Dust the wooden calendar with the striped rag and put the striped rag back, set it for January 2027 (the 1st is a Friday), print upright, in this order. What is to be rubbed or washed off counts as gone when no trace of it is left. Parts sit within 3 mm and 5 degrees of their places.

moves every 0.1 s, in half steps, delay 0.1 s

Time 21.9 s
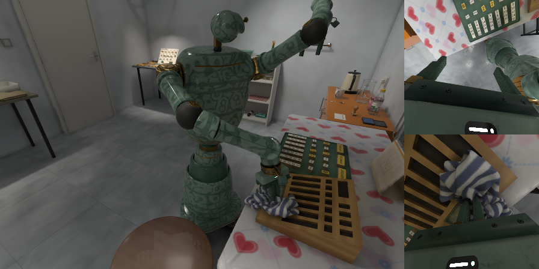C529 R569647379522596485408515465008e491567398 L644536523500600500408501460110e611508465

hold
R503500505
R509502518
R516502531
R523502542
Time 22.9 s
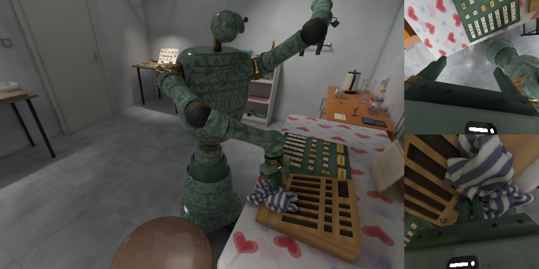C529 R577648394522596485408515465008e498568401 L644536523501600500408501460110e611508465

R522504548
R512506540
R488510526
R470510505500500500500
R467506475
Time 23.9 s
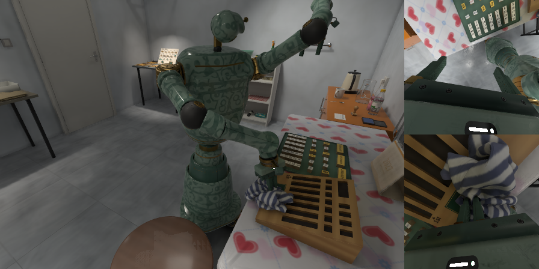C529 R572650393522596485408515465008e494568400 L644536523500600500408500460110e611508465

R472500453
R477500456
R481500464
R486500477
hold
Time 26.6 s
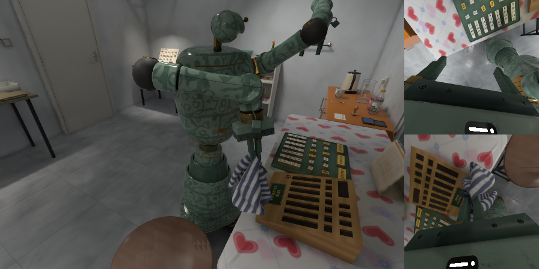C529 R540596372515598486402514487008e461533394 L644536523500600500408500460110e611508465

R389502459508530506500
R389500459508530506500
R390500461508530506500
R390500461508530506500
R390500461508528506500
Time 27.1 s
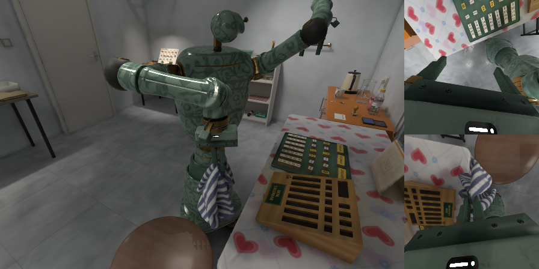C529 R510596361508599491402509515008e440533397 L644536523500600500408500460110e611508465

R391500461508528506500
R393504460508530506500
R394514462508532506500
R407536467507528504500
R428560475505520505500
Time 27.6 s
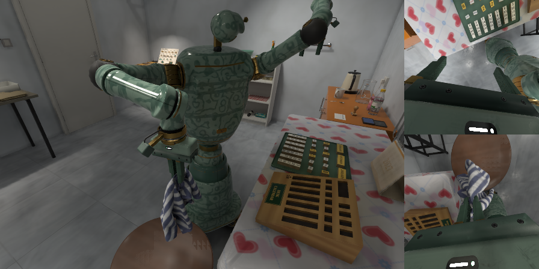C529 R480597351502600497409503542008e427536402 L644536523500600500408500460110e611508465

R455586484503510503500
R478604493500504502500
R493612498
R500614500
R502614501
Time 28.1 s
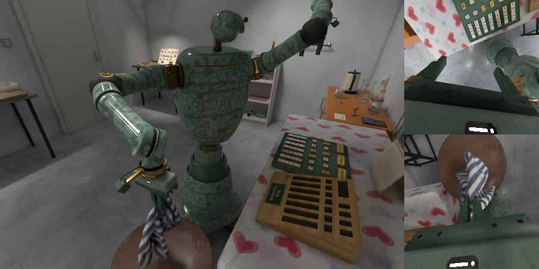C529 R469621347499600500414499550008e426546401 L644536523501600500408500460110e611508465

R502614501
R502612501500502498500
R500612502
R502604501
R502594501
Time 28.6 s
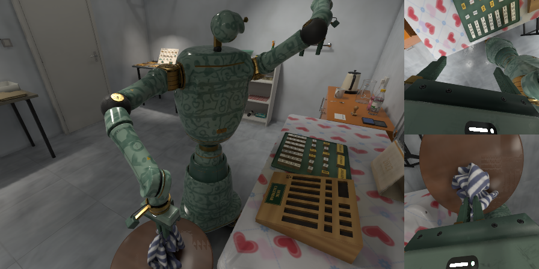C529 R469652347499600500414499551008e432562399 L644536523501600500408500460110e611508465

R502568501
R502544501
R502520501
hold
hold
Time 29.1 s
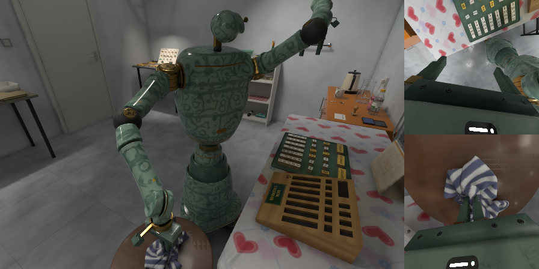C529 R469668347500600500414500550008e439572398 L644536523501600500408501460110e611508465

hold
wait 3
R500500500500500500540
R498500500500500500540
R500500500500500500540
R500498500500500500512
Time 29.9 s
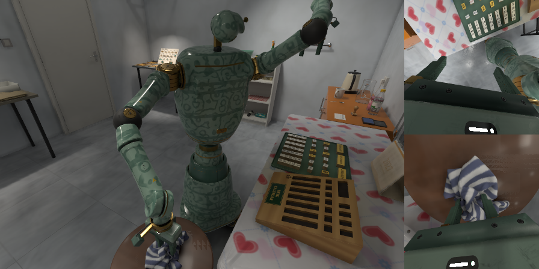C529 R469669347500600500414500550048e439572398 L644536523501600500408501460110e611508465

hold
R498486500
R498470500
R500442500
R500416500
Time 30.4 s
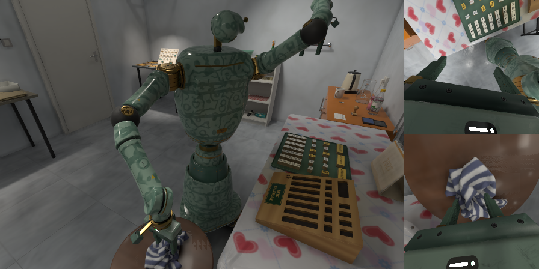C529 R469664347500600500414500550056e437570398 L644536523501600500408501460110e611508465

R500398500
R500394502
R500392500e473438509
R498394500
R498398500
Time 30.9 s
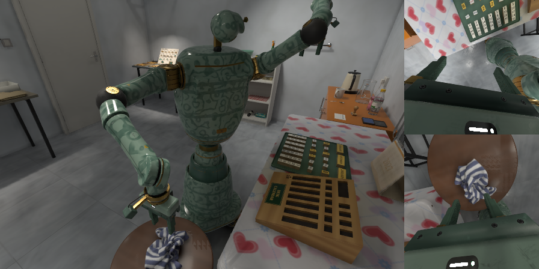C529 R469637347500600499414500551056e429555400 L644536523501600500408501460110e611508465

R500408500500500502500
R500432500
R500458502
R500480500
R500492500
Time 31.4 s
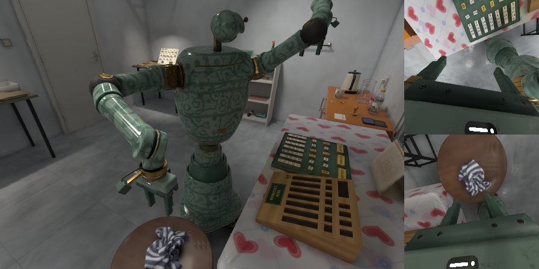C529 R469619347499600499414500551056e425546402 L644536523501600500408501460110e611508465

hold
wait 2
B500500496
B499499489
B498499479
B497498469
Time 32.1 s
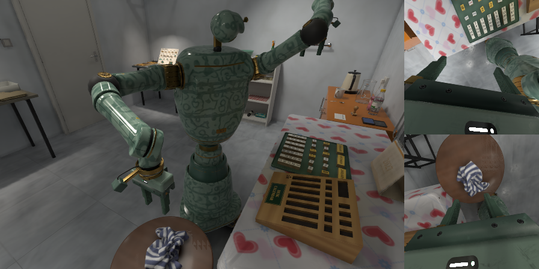C529 R465619348499600500415499553056e423545403 L644536521500600500408500462110e610508464

B497498460
B496498452
B496497445
B495496437
B495496432
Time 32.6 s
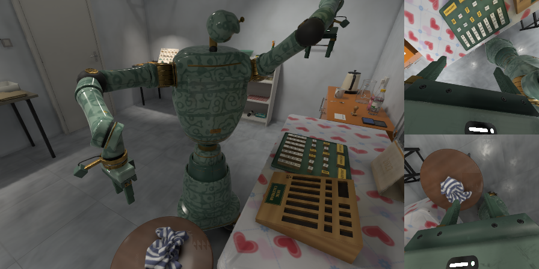C529 R436618360499600500425500567056e406545420 L642536499500600500402500479110e600508450

B494497427
B493497423
B493496420
B494495419
B494496419
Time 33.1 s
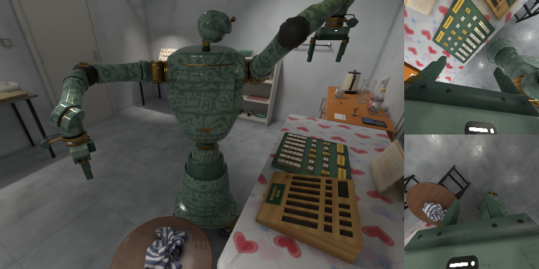C529 R393618390499600500447500585056e382545455 L630536465500600500400500507110e576508430

B493496420
B493496422
B494496425
B494496427
B495497434
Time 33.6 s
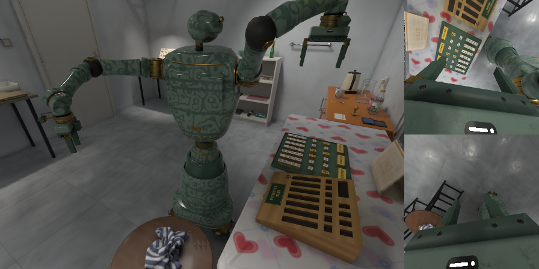C529 R359619433499600500474500597056e367545498 L608536435500600500407501536110e546508417

B495497440
B496497447
B496497455
B497498463
B498499473
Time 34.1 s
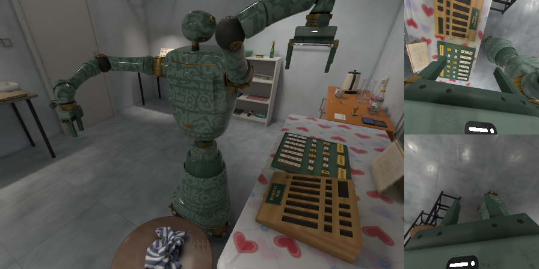C529 R344619467500600500494500600056e366545531 L588536419501600500416501554110e523508414

B499499482
B499500492
hold
hold
hold
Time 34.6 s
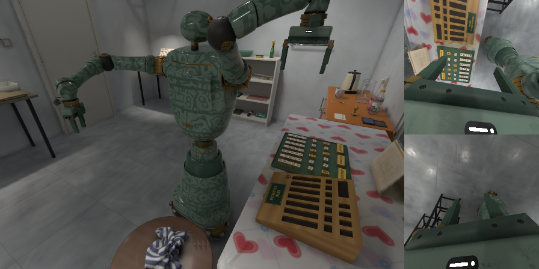C529 R342619474499600500499500600056e367545540 L584536416500600500418501558110e516508414

hold
hold
hold
L502502500502500500500
L502506500503500497500
L504508499503500495500
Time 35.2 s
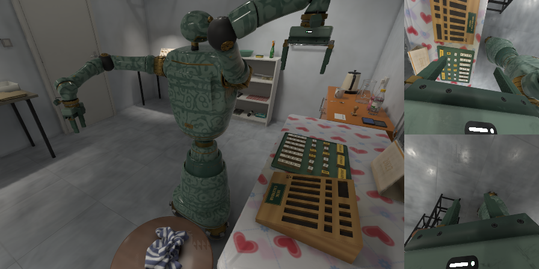C529 R342619474499600500499500600056e367545540 L584536416500600500418500558110e517508414

L506512499505500495500
L508514500507500494500
L508518500509500494500
L510522500510500491500
L512524499512500489500e494536483
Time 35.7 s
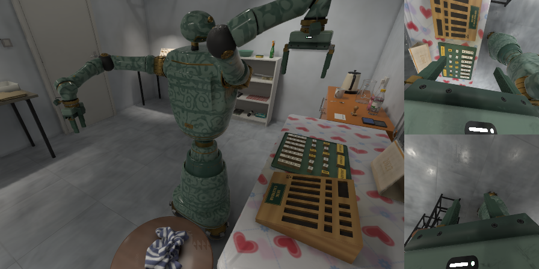C529 R342619474499600500499500600056e367545540 L585540415506600506418501558110e516514410

L516524500513502486500
L517526502513502485500
L520528505515500484500
L524530506517500484500
L529530507518500481500e505564480
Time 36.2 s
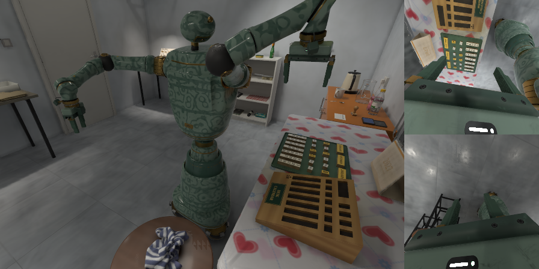C529 R342619474499600500499500600056e367545540 L589547416518597518419504559110e515527404

L530530511519500479500e502572483
L532528515521500476500e506580484
L537524518520500474500e513584486
L540520521522500472500e516590490
L543516524523502470500e522594497
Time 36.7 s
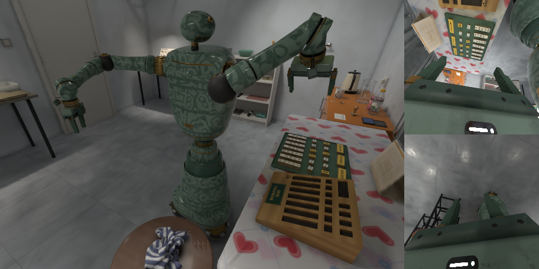C529 R342619474499600500499500600056e367545540 L598555419537586535421510560110e517548399

L546510526525502469500e523598501
L548504527525502467500e531596507
L548496529524502463500
L549484531525504461500
L549474531527504460500
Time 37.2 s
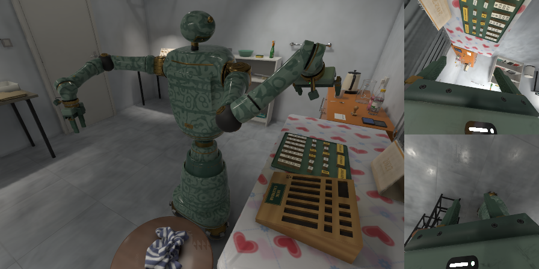C529 R342619474499600500499500600056e367545540 L610558426561561551426519565110e525574400

L546466530531506457500
L542454529535506456500
L538440530543506458500
L535424533557504465500
L527408533575498471500e586568563
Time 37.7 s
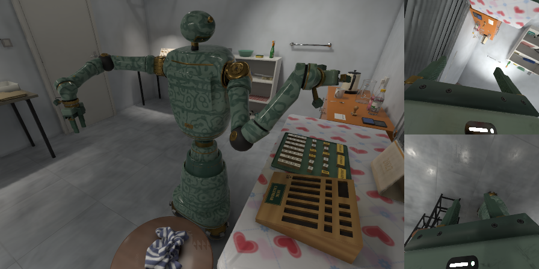C529 R342619474499600500499500600056e367545540 L622547434579516560438523575110e540599410

L513396528586490475500e594560572
L498386519591482476500e597548575
L481380505590474474500e599534577
L462376489589468470500e602520580
L444380473586462464500e600506580
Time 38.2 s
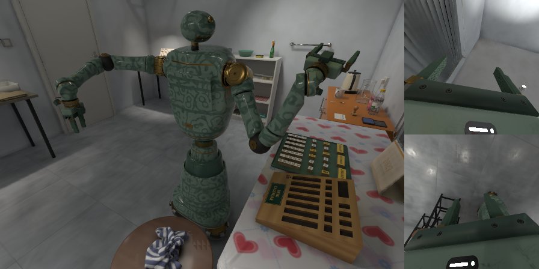C529 R342619474499600500499500600056e367545540 L625519439568450554431480569110e565612428

L428390458583456461500e598492579
L410400442580452456500e598480579
L392416430574450449500e595466576
L379436419569448444500e589454571
L369462411563450437500e581444562
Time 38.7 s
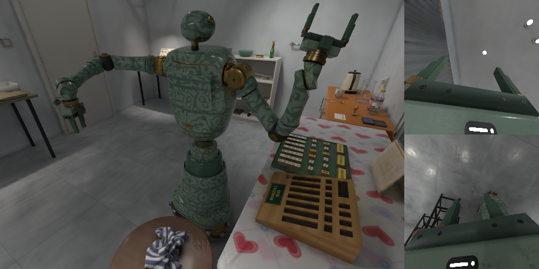C529 R342619474499600500499500600056e367545540 L604490427524404515403478515110e591609448

L367494397562464433500e573440562
L398542387574508449500e553456572
L450584397586552483500e524484581
L492602426587574518500e501508580
L511602452582578542500e490516577
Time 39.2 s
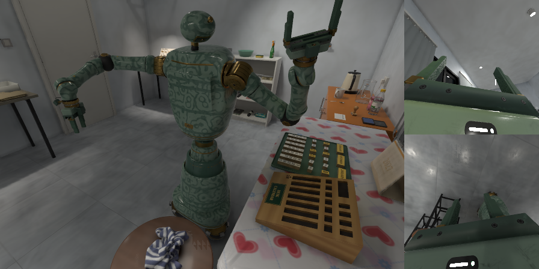C529 R342619474499600500499500600056e367545540 L576494399476414456403521512110e606598466

L511598470578576551500e487516571
L504598484577572555500e484514570
L498598499574566556500e482510570
L493600506573558554500e482504568
L492608510577550547500e482496568
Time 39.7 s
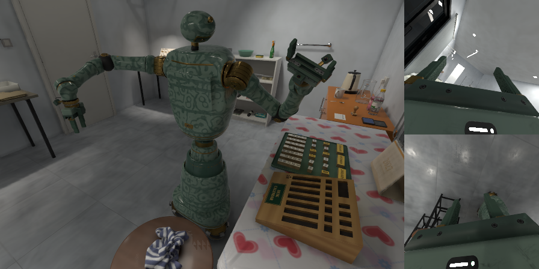C529 R342619474499600500499500600056e367545540 L577521392465445424440451563110e602602485

L493620514580538532500e486488567
L502630516577524510500e492480560
L513636519572512491500e498472552
L525634525565506480500e501470545
L537630534562502476500e502468541
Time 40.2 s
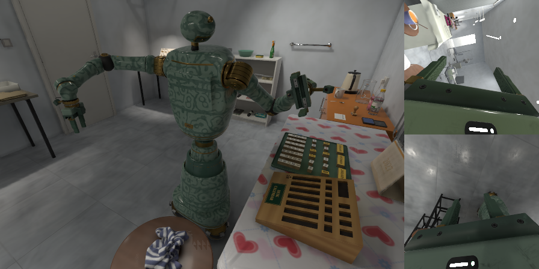C529 R342619474499600500499500600056e367545540 L577554396450494414471407523110e598599503

L546622546562498475500e502468541
L554616559562496475500e501466539
L556604569560494477500e502464534
L560592576556492478500e500466533
L563580581554492478500e499468531
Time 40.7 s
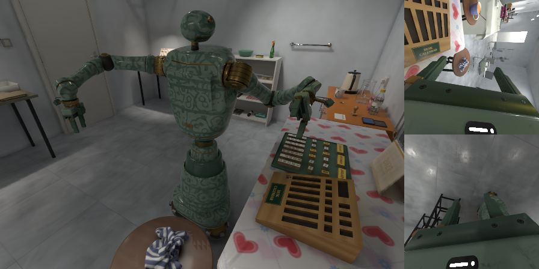C529 R342619474499600500499500600056e367545540 L589586410456550426453416471110e598591513

L562568584551490479500e498468527
L560556586547490480500e497470523
L560546586545490481500e497472523
L558536585543490481500e499470521
L555526579539490482500e500470518
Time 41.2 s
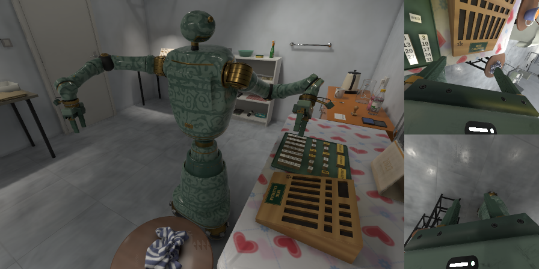C529 R342619474499600500499500600056e367545540 L605604433473585454445447435110e596584521

L550518576535490483500e498474517
L544512571532490486500e496482516
L541506564528492487500e497482513
L538504561526492487500e499480511
L534500553522494488500e499480513
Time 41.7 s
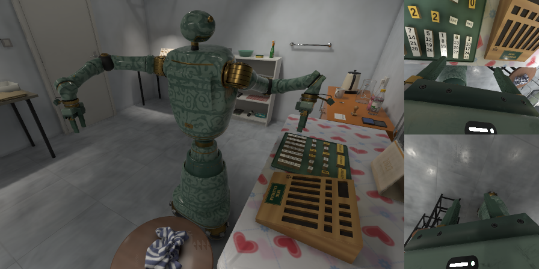C529 R342618474499600500499500600056e367545540 L618609453489598481447478418110e595578526

L527498545518494489500e498486509
L524496537516496490500e498492507
L518496531513496493500e499490504
L512498522509496496500e499492504
L508498515505498497500e500496500
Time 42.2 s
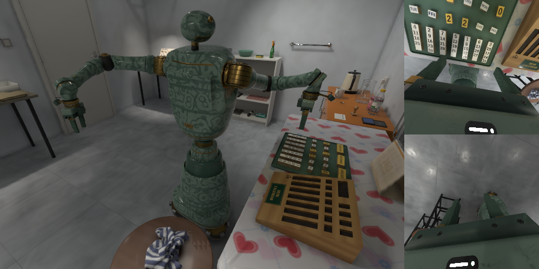C529 R342619474499600500499500600056e367545540 L625609465498600497450497413110e594574528

hold
L502500501
hold
hold
L500516500502500500490
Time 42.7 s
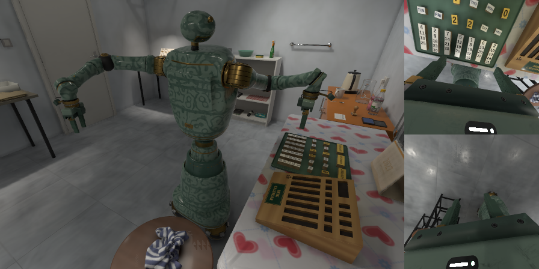C529 R342619474499600500499500600056e367545540 L626608466500600500451500413110e594574528

L500536500502500500465
L500566500500500500500e476568487
L500588500500500500475e462594480
L500598500e454602470
L500596500500500500491e448594465
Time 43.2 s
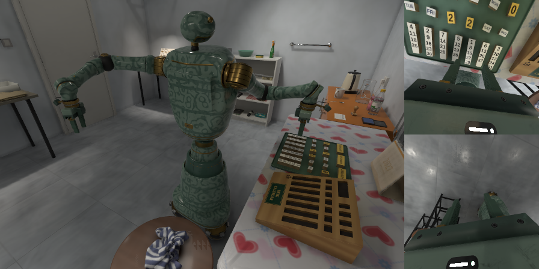C529 R342619474499600500499500600056e366545540 L626624466500600500451500413050e590587525

L500576500e459564475
L500550500e477530489
L500524500
L500510500
hold
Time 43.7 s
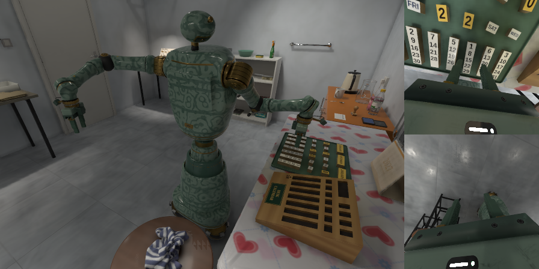C529 R342619474499600500499500600056e367545540 L626639466500600500451500413041e581601520

hold
hold
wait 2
L497516505
L494536510498498500500
L489556515
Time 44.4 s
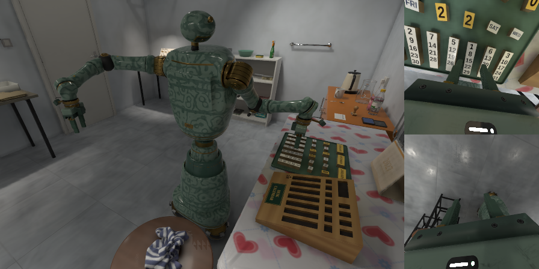C529 R342619474499600500499500600056e367545540 L625642467500600500451500413041e580603520

L489564515499498502500e445548477
L492554508499498502500e456540474
L497538503
L500520500
L500508500
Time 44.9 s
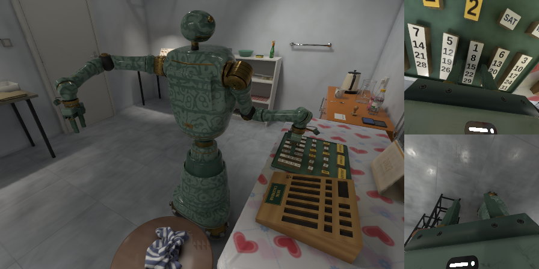C529 R342619474499600500499500600056e367545540 L623656469498600499453498412041e569613515

hold
hold
L502500500500500500476
hold
hold
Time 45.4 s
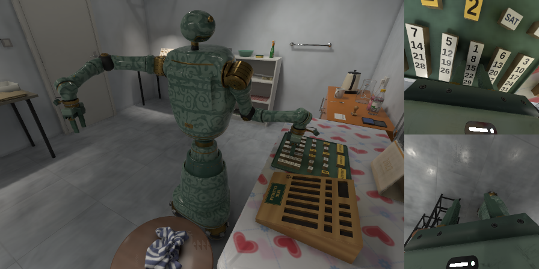C529 R342619474499600500499500600056e367545540 L623656469499600499453498412024e568613514

hold
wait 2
L500484502500500500490
L500466500
L496448484498500499500
L491436463497500497500e536474514
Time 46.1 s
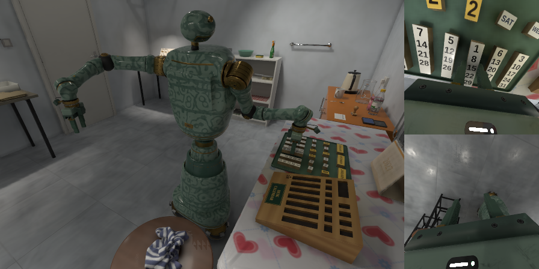C529 R342619474499600500499500600056e367545540 L623651469499600499453498412024e570611516

L482450436496500493500
L477472413494500491500
L474482401493500489500e531512459
L474484401493500489500e531516449
L473484399491502488500e531514443
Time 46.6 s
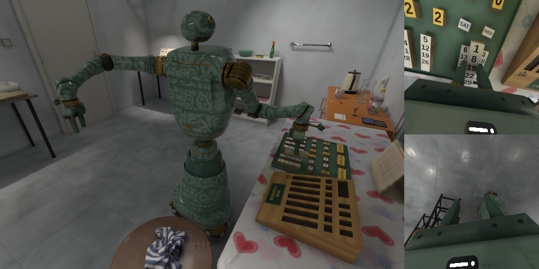C529 R342619474499600500499500600056e367545540 L618641448507600494452498412024e579609513

L473482398491502488500e532512439
L473482399493500489500e532512430
L473484399493500489500
L474488403493502489500
L478490411491502490500e513510429
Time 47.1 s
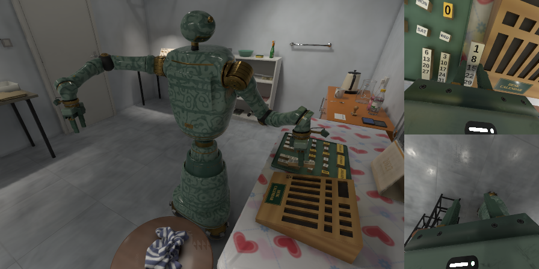C529 R342619474499600500499500600056e367545540 L610638421518598489452499412024e589611495

L487502439
L496516466
L503518487
L503514497
L502508501
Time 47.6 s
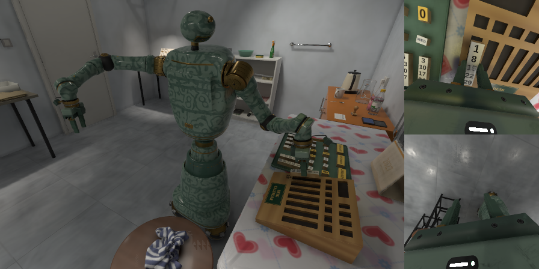C529 R342619474499600500499500600056e367545540 L608640409521597486451498413024e589614483

L500504502500500498500
hold
L500500500
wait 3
L502500500
L506504499502500501500
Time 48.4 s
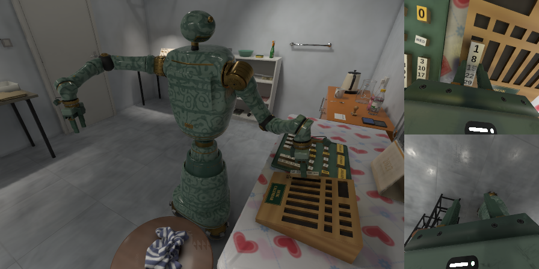C529 R342619474499600500499500600056e367545540 L608641409522597485451498413024e588615484

L507506496
L507506496502502500500
L507506496
hold
L502504500
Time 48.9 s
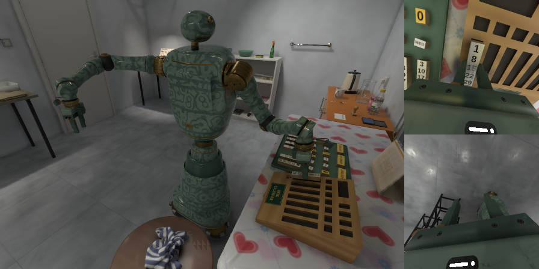C529 R342619474499600500499500600056e367545540 L610642408521597487450499413024e589615482

L502506500
L502510500
L502510500
L502508500
L502506500
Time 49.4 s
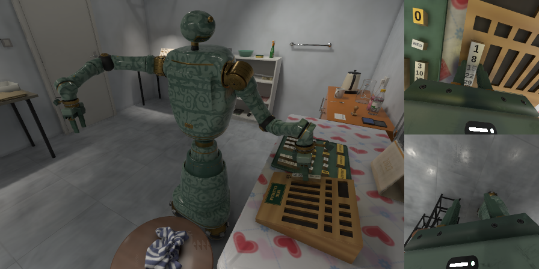C529 R342619474499600500499500600056e367545540 L611645408521597487450499413024e588615482

hold
hold
hold
L500500500502500500510
L500500500502500500504
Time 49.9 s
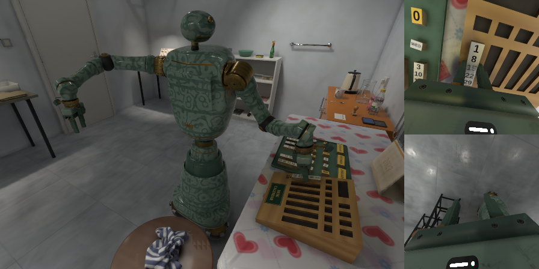C529 R342619474499600500499500600056e367545540 L611645408522597487450499413026e588615483

hold
hold
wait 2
L497484503
L496470509
L499460531501500504500
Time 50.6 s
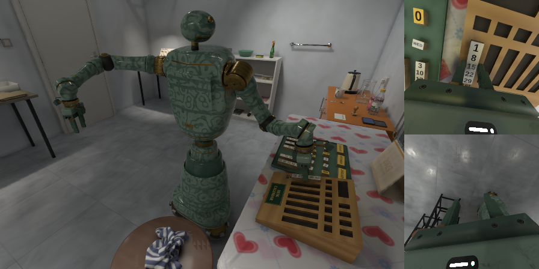C529 R342619474499600500499500600056e367545540 L610643408522597488450500413028e588615482

L506462556504500509500e541458550
L520480582507502511500e528458571
L532500597507502513503e497476579
L536508604507500511500e472492579
L536510602506498509500e466494572
